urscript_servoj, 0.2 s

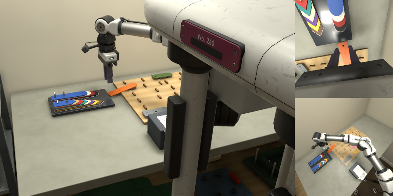R joints 26 97 -92 69 97 -91 -48, 864 93 76, -1 0 -100, 100 1 -1, 30. Torso joints 614. Base. Camera -343 438 620, 82 -35 -45, -39 -92 1
servoj([0.4509, 1.6955, -1.6008, 1.1956, 1.6987, -1.5954, -0.8345])
rq_move(186)
set_torso([0.614])
set_base([0.000, 0.000, 0.0000])

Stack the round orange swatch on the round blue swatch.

servoj([0.5250, 1.6916, -1.6105, 1.2373, 1.6980, -1.5800, -0.9033])
rq_move(139)
set_torso([0.613])
set_base([0.000, 0.000, -0.0001])
